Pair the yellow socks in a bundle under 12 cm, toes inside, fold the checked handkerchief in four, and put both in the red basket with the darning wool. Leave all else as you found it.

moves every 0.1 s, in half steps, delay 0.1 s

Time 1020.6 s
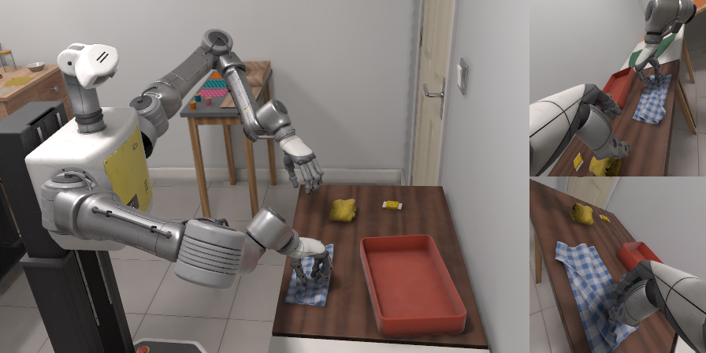C529 R515718510501600500591499541013t516536634i525565636m507565635r489566631e468630422 L516690578511598486442518579055t513484634i524414636m506414635r489413631e452608673

R497510499e503508501
R497518499e503514503
R499522498e503520503
R497522499e503520503
R497514499t500498500i500502500m500502500r500502500e501516502
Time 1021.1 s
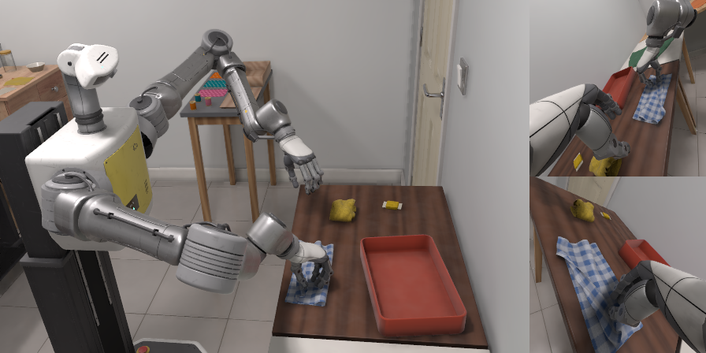C529 R515723510501600500591499541013t516536634i525565636m507565635r489566631e469632422 L516690578511598486442518579055t513484634i524414636m506414635r489413631e452608673

R497508497t499494500i500505500m500506500r500506500e500510500
R497502497t498490500i500509500m500509500r500509500e500504500
R494502496t498485500i500511500m500510500r500510500e499506498
Rt497481500i500514500m500511500r500511500e499504498
R494502496t497479500i499516499m500511500r500511500
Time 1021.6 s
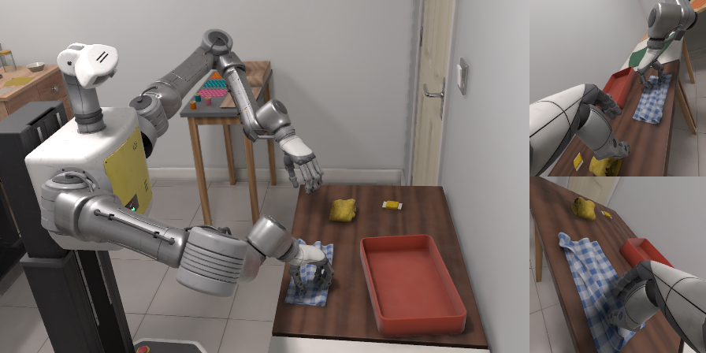C529 R514724510501600500591499541032t515527633i525575635m507575635r489576631e469634422 L515690578511598486442518579055t513484634i524414636m506414635r489413631e452608673

R494502496t496478499i499515499m500511500r500511500
R492500496t496478499i500513500m500512500r500511500
R492502495t497479498m500515500r500511500
R492500495t497482498i501507501m500517500r500511500
R492500495t498485497i500508500m500519499r500511500
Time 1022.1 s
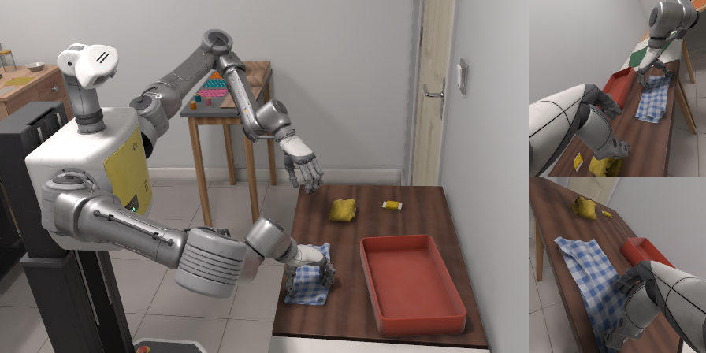C529 R513724509501600500591499541082t510496632i525595635m507594635r489594631e468634421 L515690578511598486442518579055t513484634i524414636m506414635r489413631e452608673

R492500496t500501501i500506500m499515499
R492500496t501509503
R492498496t501511503i500498500m500502500r500499500
R490498497t501515502i500493500m500493501r500496500
R490498497t501519502i499489501m500489502r500495500
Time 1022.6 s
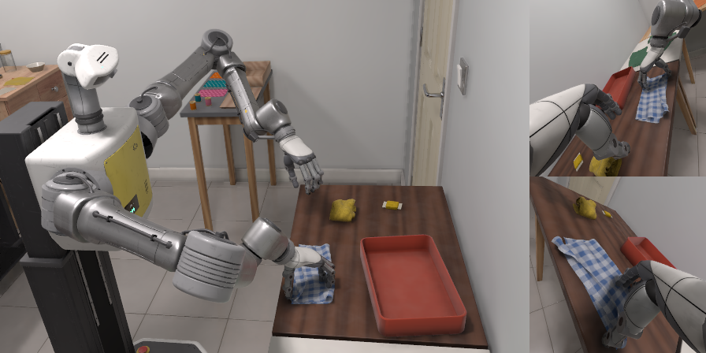C529 R512724508501600501591499541092t510498634i525601635m506611634r489602631e467635420 L516690578511598486442518579055t513484634i524414636m506414635r489413631e452608673

R492500496t501521501i499488501m500489501r500496500
R494500496t500513500i500493500m500492500r500495500
R494502496t499506499i500498499r500495500
R494502496501500497500t499502499i500498499m500495500r500493500
R492502495t499501499i500497500m500494500r500492500
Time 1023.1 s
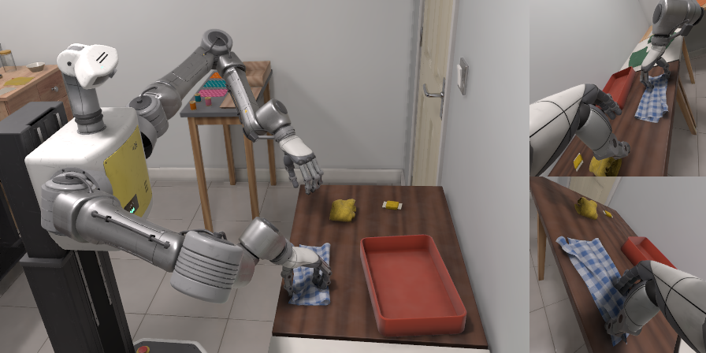C529 R510724508501600500591499541063t513514635i524589635m506597635r489594631e467634420 L515690578511598486442518579055t513484634i524414636m506414635r489413631e452608673

R492502495r500492500
R492502495i501497500m500495500r500493500
R490502497t499499500i500497500m500496500r500495500
R490502497i500497500r500496500
R490502497m501497500r500497500
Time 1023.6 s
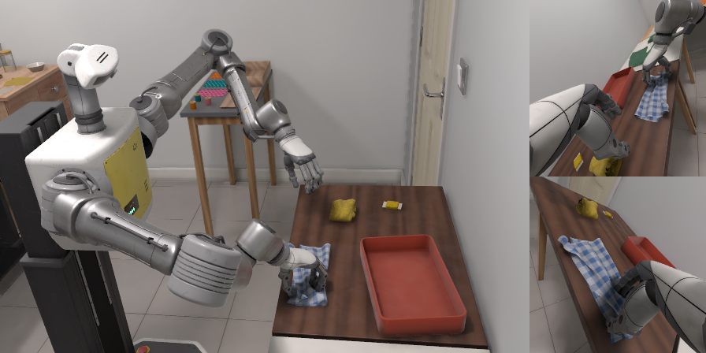C529 R509724507502600501591498541053t513518634i525584635m506590635r489583631e466635418 L515690578511598486442518579055t513484634i524414636m506414635r489413631e452608673

R492502495t500499500i500498500r500497500
R492502495m500498500
R492502495i500498500m500498500r500498500
R492500495e500494500
R490498495m500498500r500498500e500492500
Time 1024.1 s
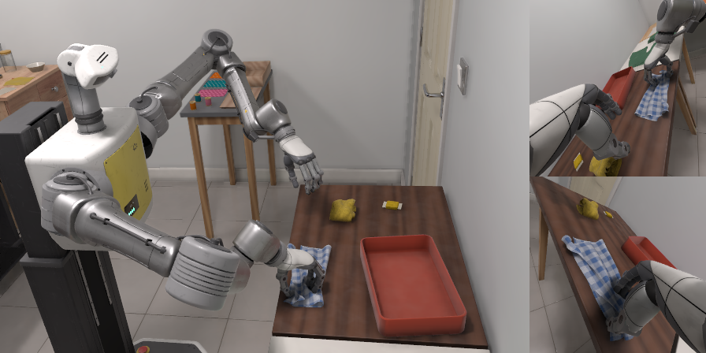C529 R507724507502600501591498541049t513519633i524582635m507587635r489579631e465636417 L515690578511598486442518579055t513484634i524414636m506414635r489413631e452608673

R487486494t500499501e496488495
R482470492
R484448491t500499500i500501500m500501500r500503500
R487438494t499497500i500505500m500502500r500508500
R492440496t499496500i500507500m500503500r500511500
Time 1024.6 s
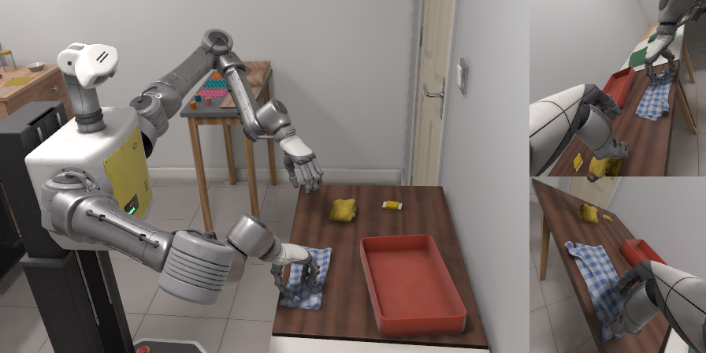C529 R504717505502600501591498541050t513517634i524581635m507586635r489579631e463631415 L515690578511598486442518579055t513484634i524414636m506414635r489413631e452608673

R495452498i500506500
R497470499e498466501
R497488499m500501500e501482502
hold
hold
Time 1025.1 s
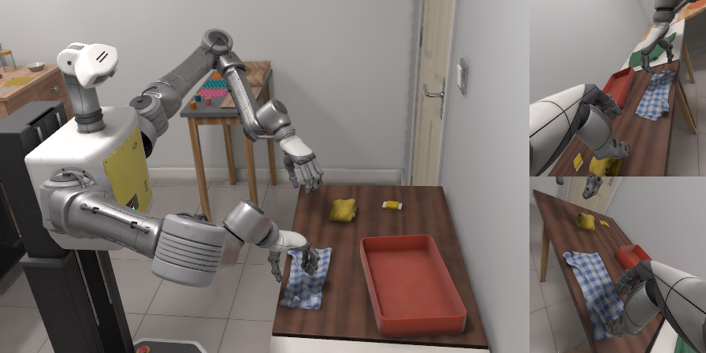C529 R503709505502600501591498541059t512513634i524588635m507588635r489589631e462622414 L516690578511598486442518579055t513484634i524414636m506414635r489413631e452608673

R501500496499504504500t500502500i500498500m500498500r500498500 L492506490497500497500t501497500i500502500m500502500r500502500
R503500490497508510500t501506500i500495500m500495500r500495500 L484516478492500495500t501493500i500506500m500505500r500505500
R505502485497512514500t501509500i500492500m500491500r500492500 L474534463485498488500t502490500i500509500m500509500r500508500e511578513
R509502484495512517500t502511500i500490500m500490500r500490500 L466544453480496486500t501495500i500506500m500510500r500510500e511604513
R510502481496514518500t500502500i500497500m500497500r500494500 L459554445477498483500t501496500i500506500m500505500r500505500e507628514
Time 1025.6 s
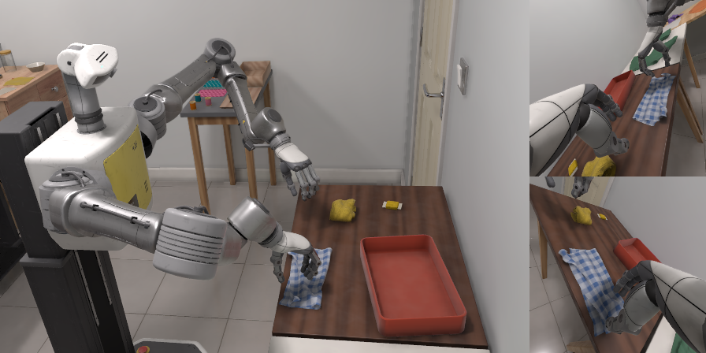C529 R504709503495600499593505535046t514520634i524582636m507582635r489583631e462619416 L512694572516597480442526577040t514477634i524421636m506421636r489420631e453616674

R510502481494514519500t500505499i500496500m500499500r500494500e507478512 L454556438474498482500t500497500i500504500m500504500r500504500e503648508
R510502480494516519500t500501500m500498500r500499500e510470522 L453558436474496480500r500502500e494662500
R509504478495516521500t501504500i500495500m500495500r500497500e512464528 L453560436474496480500t500495499i500504499m500503499e484670491
R510500480495516521500m500495500 L461552444476496481500t500499500i500501500m500501500e476652485
R510504480495516521500t500507499i500495499m500498499 L470538458483498487500e477612483
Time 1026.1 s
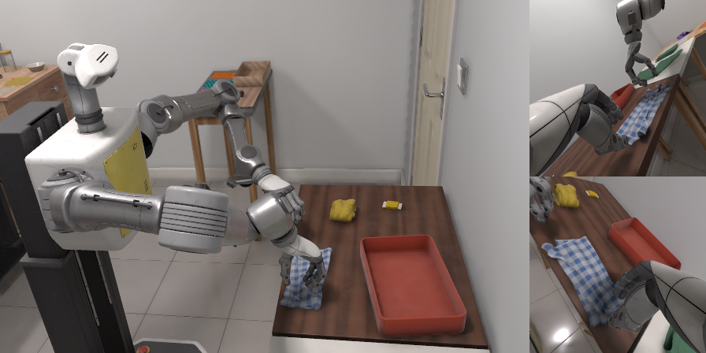C529 R507710498476597497595524522033t514526634i524575636m507576635r489576631e464611420 L502709556532586461446551567029t515472634i524427635m506427635r489426631e453652675

R511502477494516519500t500501500i500499500m500499500 L482520475489498493500m500499500e484566486
R511504477494516519500t500503500i500498500m500499500 L491508488495500498500e494528494
R508504480494514519500t500498500i500501500
R507502485495512515500t500499500
R504500488497508510500
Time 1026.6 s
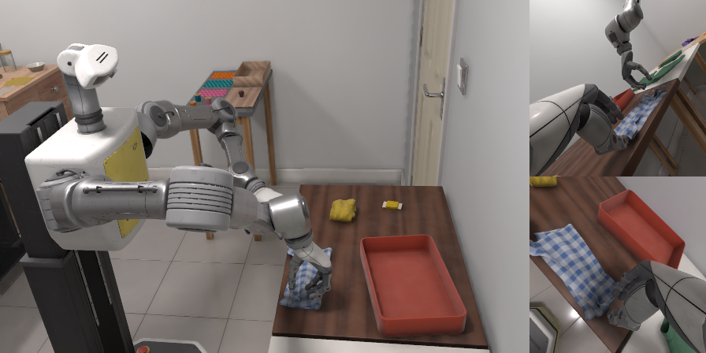C529 R509712493459591498591541508028t515529634i524572635m507573635r489575631e467606426 L500713552536582455448557563031t515473634i524427636m506426635r489426631e449668673

hold
hold
hold
R499514503499502504500m500499500r500499500 L501510496
R500530506500504511500t500503500i500499500 L504524492
R497540510499506515500t500500501i500500501 L507536489
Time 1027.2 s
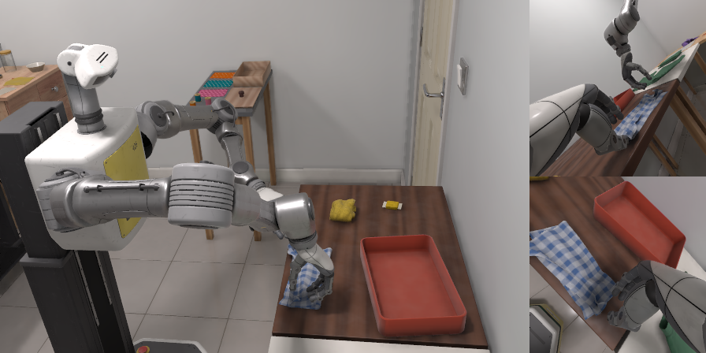C529 R509712492455590498589545505029t515528634i524573635m507573635r489574631e468606428 L500713552536582455448557563031t515473634i524427636m506426635r489426631e449668673

R491540510498504513500t500504499i500499500m500499500 L510538486
R479526507499502509500t500499500m500500501 L512528481
R470512505t500502500i500498500m500499500r500498500 L513514476
R475502501t500503501i500496500m500496500r500495500 L512504474
R485502499m500494499 L511500479t500498500i500503499m500501500r500502500
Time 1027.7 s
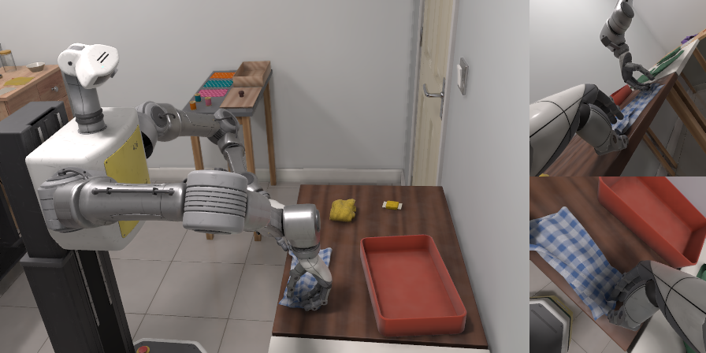C529 R506720494447585499585553502026t515530634i524572635m506572636r489573631e472611432 L503721548536582455448557563030t515473634i524427636m506426635r489426631e450676669

R497504499t501505500i500495500m500495500r500495500 L508502487t501496500i500507499m500504500r500505500
R502504499t501506500i500496500m500495500r500495500e505502509 Lt501496500i500506500
R503502501i500495500m500496500r500495500 Lt501497500m500504500r500505500
R503500501t501505500i500495500m500495500r500495500 Lt500497500i500504500m500504500r500505500
R502502499t501505500i500495500m500495500r500495500 Li500505500m500504500r500505500
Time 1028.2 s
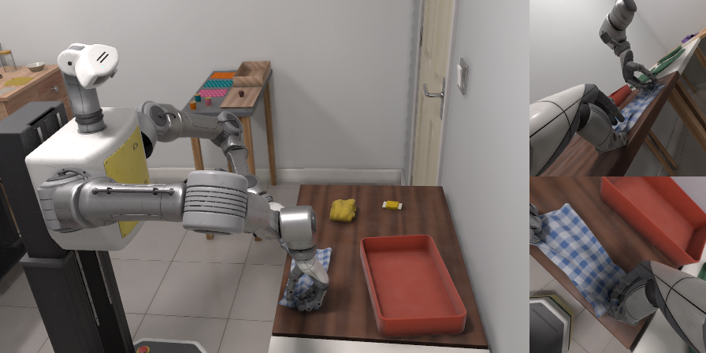C529 R505721495447585499585553502011t516538635i524565635m506564635r489565631e472611432 L505721545536582455448557563020t516468634i524433636m506430635r489431631e453677666

R501502497t501505500i500495500m500495500r500495500 Lt500497500i500505500m500504500r500505500
R499502498t501505500i500495500m500495500r500495500 Lt501497500i500505500m500504500r500505500
R500502500t501505500i500495500m500495500r500495500 Lt501497500i500506500m500504500r500505500
Rt501505500i500494500m500495500r499495500 Lt501497500i500506500m500505500r500505500
R500500500t501507500i500493499m500494500r499495500 Lt501497500i500506499m500505500r500505500
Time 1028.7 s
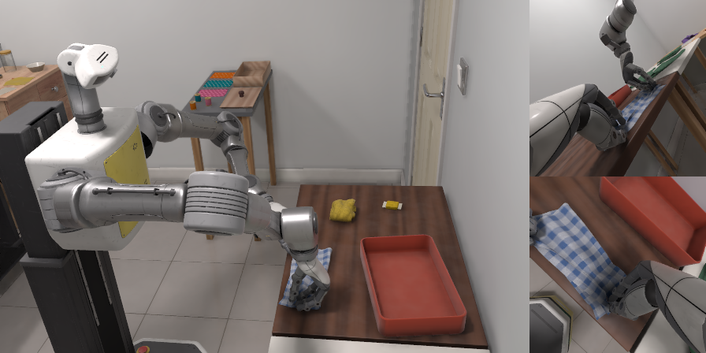C529 R505722494447585499585553502000t517543635i525558636m507557636r489557632e472612432 L505721545536582455448557563009t516463634i525440636m506437635r489439631e453678666

Rt501507498i499495498m500499499r500495500 Lt501497500i500506499m500505500r500505500
Rt502516495i498490497m500496498 Lt501497500i500505499m500505500r500505500
Rt503525491i497487495m499494497 Lt501497500m500505500r500505500
R497496499t503527490i497486494m499493497 Lt501496500m500505500
R497490499501498496500t503525490 Lm500505500
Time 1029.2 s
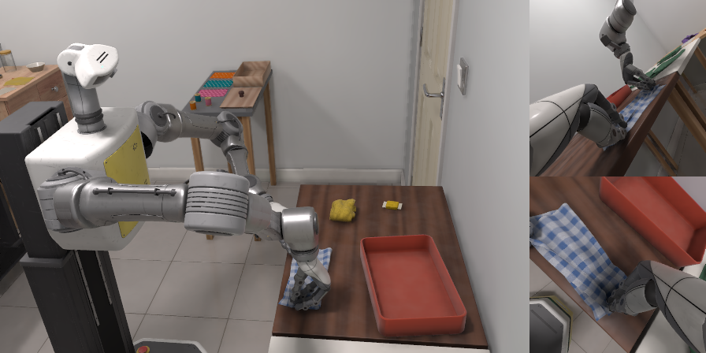C529 R506722495447585499585553502000t518546636i526555636m506553635r489551632e472612433 L505721545536582455448557563000t517460634i525448635m506444635r489447632e453678666

R497482499500492489500t502523491 L499496498t501495500
R494468500502486482500t502521491 L502488499505502502500t501494500
R494458502503482478500t502520492i493486495 L506480500511506507500t501493500
R494462502503484480500t502518492 L511466500517510513500t501492499
R496474501502490487500t502517492 L516458503523514517500t501491497i499502499m500504497
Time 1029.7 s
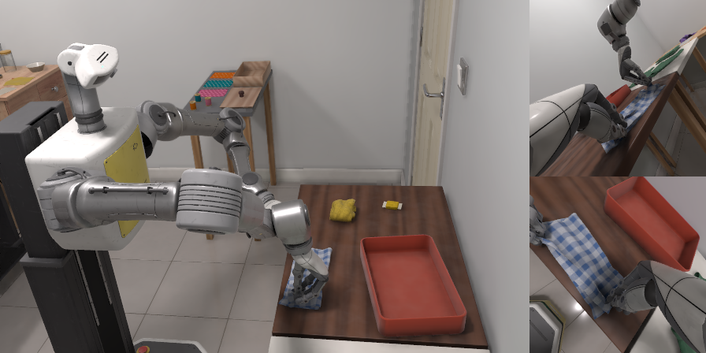C529 R506717495457590495590543510000t519553634i529556636m506550634r489551632e469609429 L505720545534584457448554566000t517458636i525447635m507446637r489448631e456673666

R496486499502496493500t501517493 L516460503523512515500t502484494i498507497m499507496
R497494499501498497500t501517493 L510470503517508511500t503477491i497510496m499510495
Rt501517493i494482493 L503484503508504505500t503476490i497511495
Rt501516493 Lt503477490
Rt501516493 L498498501t503477491
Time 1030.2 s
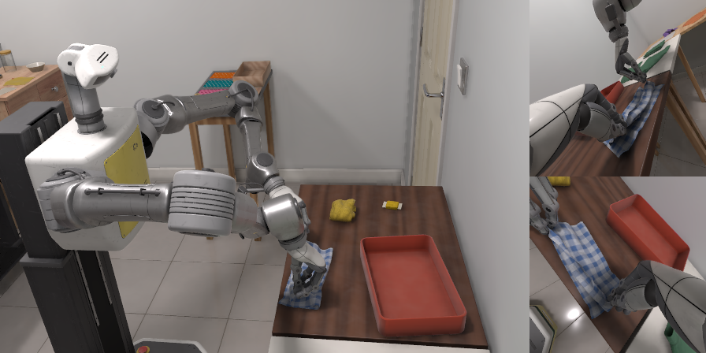C529 R506713495463593494592537515000t519554634i528559637m506549633r489551632e467608426 L508712546521592468449538577000t517456635i524448635m506446637r489448631e469650664

Rt501516493 Lt503477491
Rt501516493 Lt503477491
Rt501516493 Lt503477491
Rt501516493 Lt503477491
R497500499t501516493 Lt503477491
Rt501516493 Lt503477491
Rt501516493 Lt503477491
Rt501516493 Lt503477491
Rt501516493 Lt503477491
Rt501516493 Lt503477491
Rt501516493 Lt503477491e489528504
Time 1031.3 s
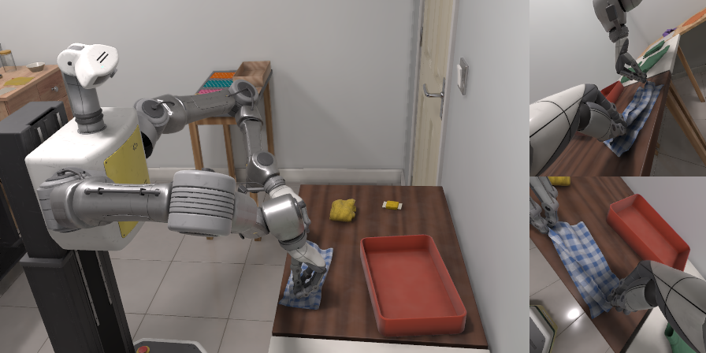C529 R506714495463593494592537515000t519554634i528559637m506549633r489551632e467608426 L508712546521593468449538577000t517455635i525447635m506446637r489448631e469649664

Rt501516493 Lt503477491e477550508
R497498499t501516493 Lt503477491e470566506
Rt501516493 Lt503477491e470566505
Rt501516493 Lt503477491e467572501
Rt501516493 Lt503477491e465576498
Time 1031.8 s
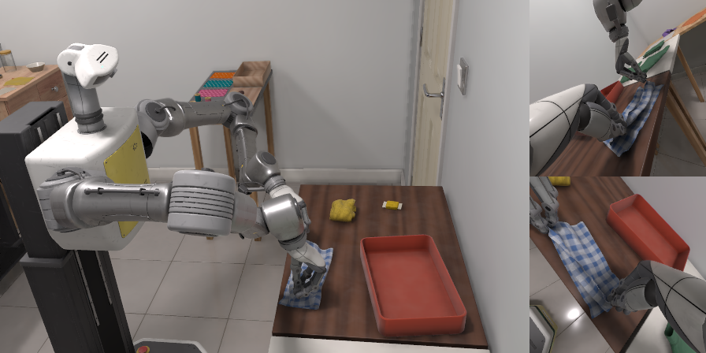C529 R505714495463593494592537515000t519554634i528559637m506549633r489551632e467608426 L508712547521593468449538577000t517455635i525447635m507446637r489448631e464660666

R501496497499498498500t501516493e502494506 L504496499503500501500t503477491e480554492
R507488495501496496500t501516493 L516488496508500504500t503477491e514506486
R515478495501492491500t501516493 L536480493515502507500t503477491e554450478
R524470491504486488500t501516493 L558472490524504513500t503477491e584406463
R534464488505484485500t501516493 L574464488530506517500t503477491e596384448
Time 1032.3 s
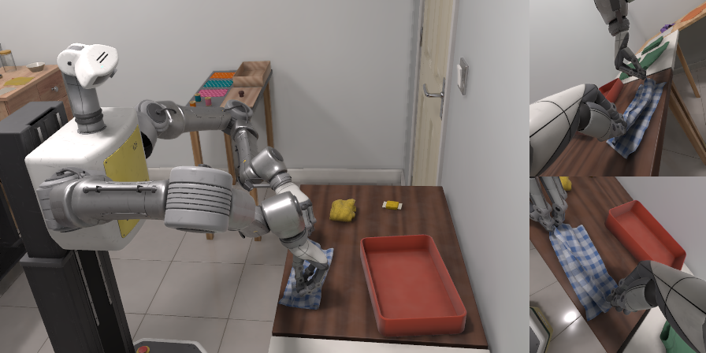C529 R508711494467594493592533519000t519554634i528559637m506549633r489551632e466606426 L513711546516595475449530580000t517455635i525447635m507446637r489448631e463666664

R541466485505484483500t501516493 L580464486532504518500t503477491e592386437
R545474484503484484500t501516493 L579472484530502517500t503477491
R553482481503484486500t501516493 L582480479525502516500t503477491
R559490481504486488500t501516493 L582488474522500513500t503477491
R563496479505488490500t501516493 L581494471521500511500t503477491i497512495
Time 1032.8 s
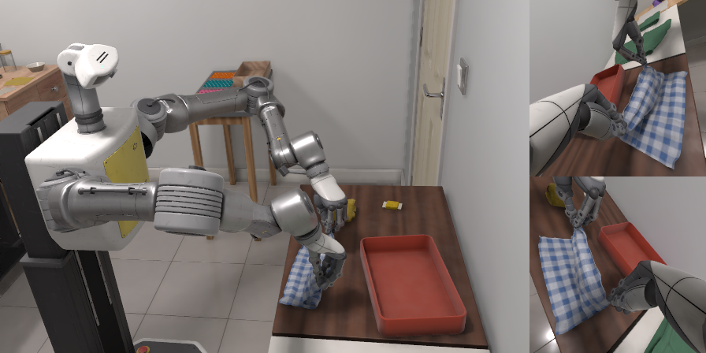C529 R521705490480598493592521533000t519554634i528559637m506549633r489551632e463604422 L534705543501600498449502586000t518455635i525447635m507445637r489448631e484642648

R557498481505488490500t501517493 L571496474520500510500t503477491
R545498484503490490500t501516493e506506506 L555496480515500507500t503478491
R528498490502494493500t501517493e506504506 L534496488510500505500t503478491
Rt501517493 L513496495t503478491
Rt501516493 L502498499t503478491
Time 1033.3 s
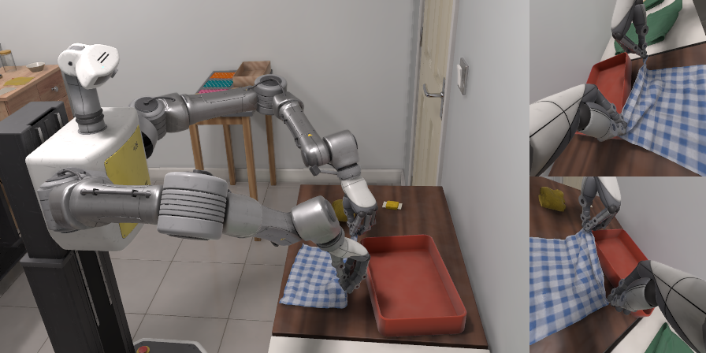C529 R533705487487599494590514541000t519554634i528559637m506549633r489551632e464606422 L548704538493599512450486586000t518455635i525447635m507445637r489448631e495635630

Rt501516493 Lt503478491
Rt501516493 Lt503478491
Rt501516493 Lt503478491
Rt501516493 Lt503478491
Rt501516493 Lt503478491
Rt501517493 Lt503478491
Rt501517493 Lt503478491
R498498501t501517493 Lt503478491
Rt501516493 Lt503478491
R496498501t501516493 L496498499t503478491
R485498505501500497500t501516493 L487500505495498498500t503478491
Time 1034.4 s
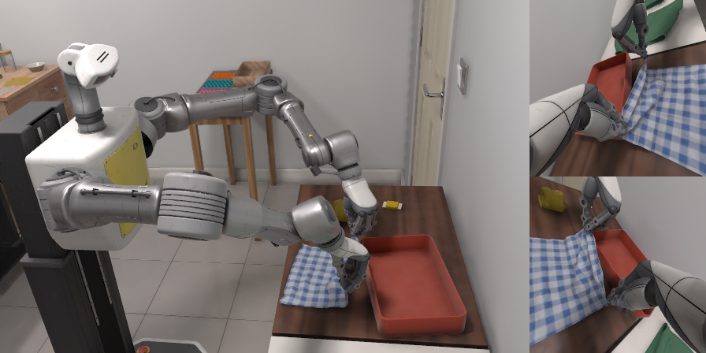C529 R533705487488599494590514541000t519554634i528559637m506549633r489551632e464606422 L548704538493599512450486585000t518455635i525447635m507445637r489448631e495635629

R469500509502500495500t501516493 L474504511489498493500t503478491
R448504515505498492500t501516493 L456508520483498489500t503478491
R430506519506498487500t501516493 L441510526477498485500t503478491
R422510524506498487500t501517493 L431516527473500484500t503478491
R422516524506498487500t501517493 L429522528473500484500t503478491
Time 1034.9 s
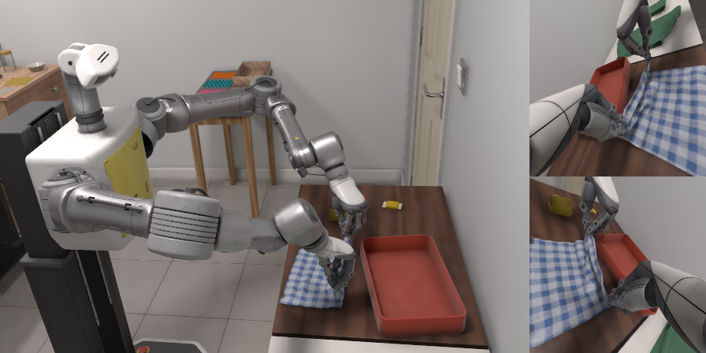C529 R525705490494600497590507542000t519554634i528559637m506549633r489551632e460612415 L541706541500600501448499585000t518455635i525447635m507445637r489448631e489640641

R429522521507498489500t501517493e479558465 L436524523476500487500t503478491
R434526518507500489500t501517493e481558471 L442528521477500489500t503478491
R440530515505500490500t501517492e486558479 L447532517480500490500t503478491e442564546
R442534515505500492500t501517492e489560483 L449534517481500490500t503478491e443562538
R450534514504500494500t501516492 L456532514487500492500t503478491e452554526
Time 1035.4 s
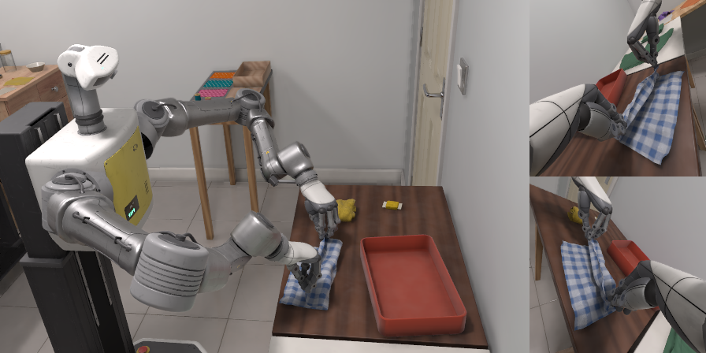C529 R508711495505600502590495543000t519554634i528559637m506549633r489551632e454627406 L526712546512597481449523583000t518455635i525447635m507445637r489448631e474656658

R459534511t501516493 L462530512492500495500t503478491e460548519
R469530509t501517493 L473528508497500499500t503478491
R475530507499498503500t501517493 L478526504501500502500t503478491
R481526505498498505500t501517493 L484522502503500503500t503478491
R486520503t501517493 L486516503t503478491
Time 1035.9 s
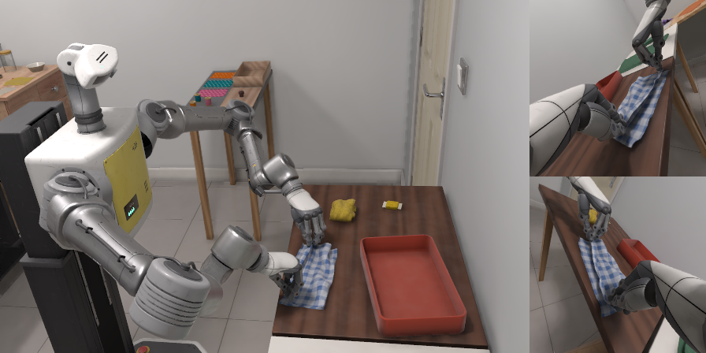C529 R498719498507600503590492543000t519554634i528559637m506549633r489551632e453638405 L518719549516596475450529581000t518455635i525447635m507446637r489448631e465666663

R490512502t501517493 L490510502t503478491
Rt501517492 Lt503478491
Rt501517492 Lt503478491
Rt501516492 Lt503478491
Rt501516493 L498498501t503478491
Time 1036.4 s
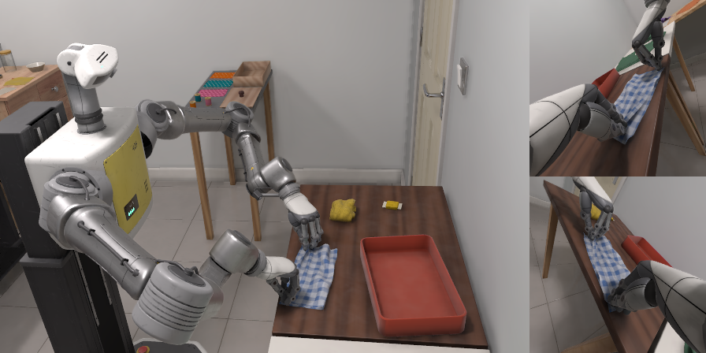C529 R496722498505600502590494543000t519554633i528559637m506549633r489551632e454640405 L516722549515596476450528582000t518455635i525447635m507446637r489448631e464668663

Rt501517493 Lt503478491
Rt501517493 Lt503478491
Rt501517493 Lt503478491
Rt501517493 Lt503478491
Rt501512495i495486495m500501500r500503500 L498498501503500501500t502482493i498508497m500506496r500498500
R497498499499500503500t498496499i497497498m501510501r500512501 L498498501508500504500t500497497i500496500m500495498r500491500
R497498499498500505500t496480500i499510499m501524504r500517500 L498498501510500505500t498513499i500484501m500488498r500477502
R496498499496500506500t496474501i498515499m501520503r500517500 L497498499511500507500t497518500i500481501m500483499r500483501
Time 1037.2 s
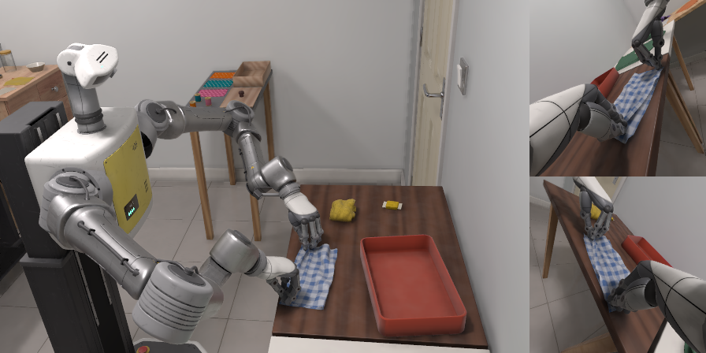C529 R496722498504600502590495543000t519553633i527559637m506551633r489555632e454639405 L516722550514597478449526582000t518455635i525446636m507444636r489446631e465666663

R496500499496500508500i499512499m500512500r500509499 L498498501511500507500t497517500i500484500m500485500r500491499
R496498499498500507500i499507499m500505499r500507500 L498496501512500509500t499508500i500491499r500496498
R497498499498500505500 L498496501513500508500i500497499m500497500
R495498498496500506500 L498498501513500508500r500497500
R495500498496500506500 L497498499513500506500
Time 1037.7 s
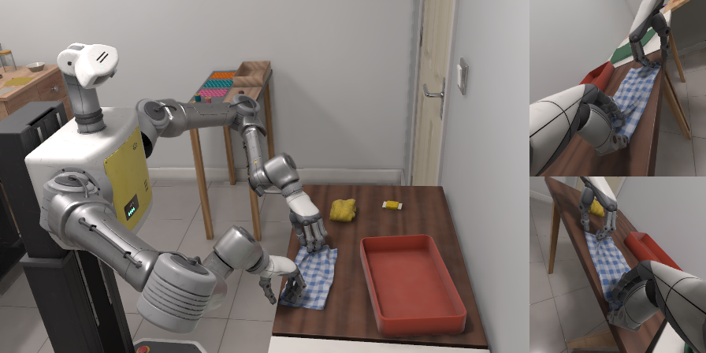C529 R495722498499600500590501543029t515528634i525573635m507572635r489573631e456636407 L516722550507599488448514584030t515472634i525427636m507426635r489427631e471660660

R496498499498500507500m500501500 L496498501511500507500
R495498498498502505500 L494498502511500507500
R492498496 L495496504511500507500
R487498494500500500500 L493496509508500505500
R482496492502500495500 L490494514
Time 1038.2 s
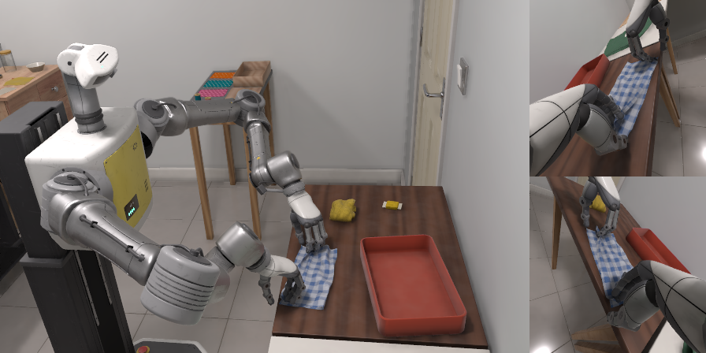C529 R494722497494600497590507543030t515527634i525573635m507574635r489574632e457634408 L515722551501600498447502585031t515472634i525426636m507426635r489426631e475655657

R478494491504500492500 L487494517
R476492492504498492500 L487492517
R480482490505494490500t500497500i500504501m500504500r500504500e477500477 L486480520494500496500t499504500i500496500m500496500r500496500
R482466492507488489500 L483462523488500491500t499507500i500493500m500493500r500492500
R493452498507480489500i500503500m500503500 L484442531483502489500t498510500i500490500m500490500r500490500
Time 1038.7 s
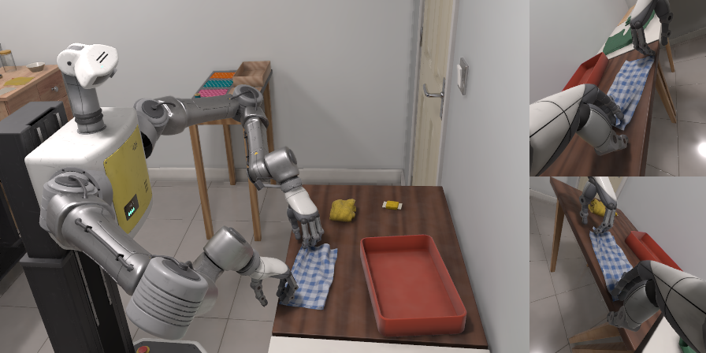C529 R490720495500600500590500544032t515527634i525574635m507575635r489575632e452636403 L513720555501600498447502585032t515473634i525425636m507425635r489425631e472652661

R508444510505470490500t499495500i500505500m500504500r500505500 L489430540481502488500t499509500i500491500m500491500r500491500
R532456524504462494500t499493500i500508500m500507500r500507500 L500432547484504491500
R556476537501460497500t498490500i500510500m500510500r500510500 L511446549492504496500
R570490547498460501500i500508500m500508500r500508500 L522456549498504501500
R575494549497460503500e570440575 L524462549501504502500
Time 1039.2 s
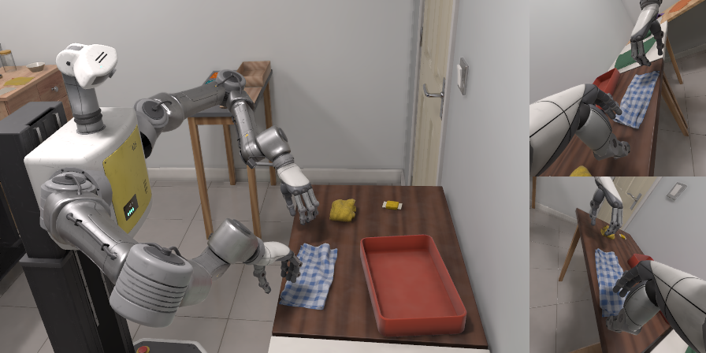C529 R495710499506600505574492566050t513518634i525584636m507584635r489584632e450626402 L512705565509599486450517585055t513484634i525414636m507414635r489413631e460641672

R574494552499460503500e570432587 L522460549503506501500
R572492553498460501500 L520458548503506501500
R571494549498462501500 L519460546503506501500
R573492548498462501500 L521460548503504501500
R562494541498466501500 L519466540503504501500e489458500
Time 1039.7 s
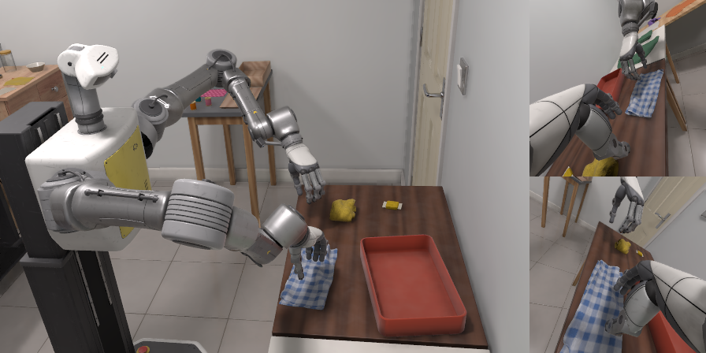C529 R514709512502600504547496588059t513514634i525589636m507589635r489589632e467609426 L518695578507599486454515588055t513484634i525414636m507413635r489413631e454624675

R545494530498476501500 L511474530
R523496517498486501500 L505482515
L499492503
R499496498
R497498497 L497498497500502500500
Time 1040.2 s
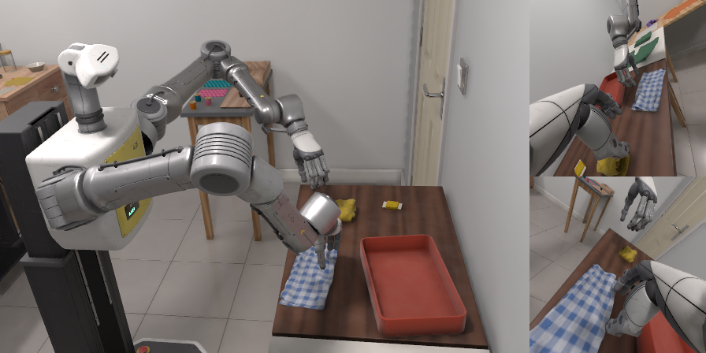C529 R525709520500600502529498596059t513514634i525589636m507589635r489589632e475599447 L521690585507599487456515588055t513484634i525414636m507413635r489413631e451617676

hold
hold
R498502501
R498516501
R498530501
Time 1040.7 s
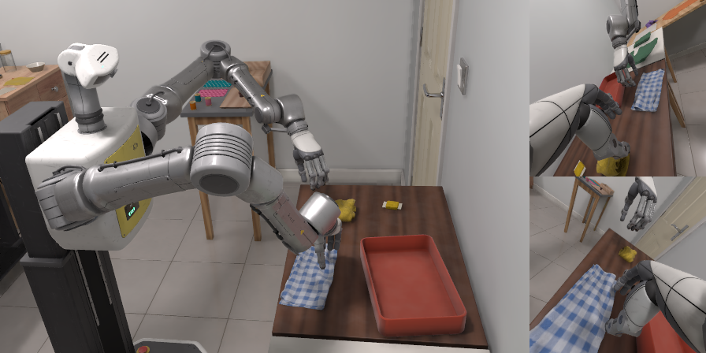C529 R525709520501600502529498596059t513514634i525589636m507589635r489589632e475600447 L521690585507599487457515589055t513484634i525414636m507413635r489413631e451617676

R497542499502498499500
R497546499
R496544499
R498536501499500498500
R498530501
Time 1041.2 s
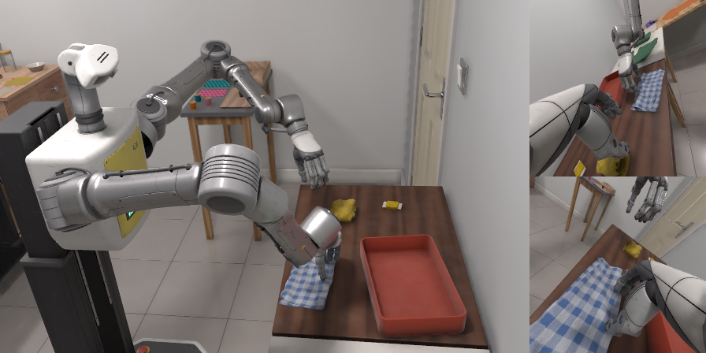C529 R525719520500600503528497596059t513514634i525589636m507589635r489589632e477610446 L521690585507599487456515589055t513484634i525414636m507413635r489413631e451617676

R497526499
R497516497
hold
R497506499t501506500i500497500m500496500r500496500
Rt501507500i500495500m500495500r500495500
